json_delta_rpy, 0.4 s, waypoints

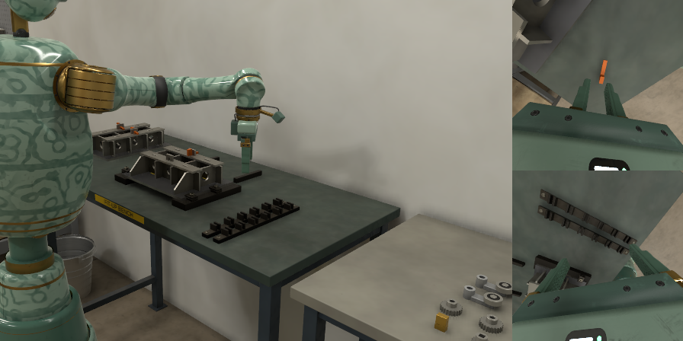R 392 -446 189, 0 0 -100, -86 -50 0, 110. L 475 432 62, 1 0 -100, -91 -41 -1, 27. Base. Camera -806 -1249 650, 80 51 -32, 55 -83 3

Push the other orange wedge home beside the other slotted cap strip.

{"right": {"position": {"x": 0.2, "y": -0.3, "z": -0.3}}, "left": {"position": {"x": -10.0, "y": 2.5, "z": -47.4}, "rotation": {"roll": 0.0, "pitch": 0.0, "yaw": 1.0}}}
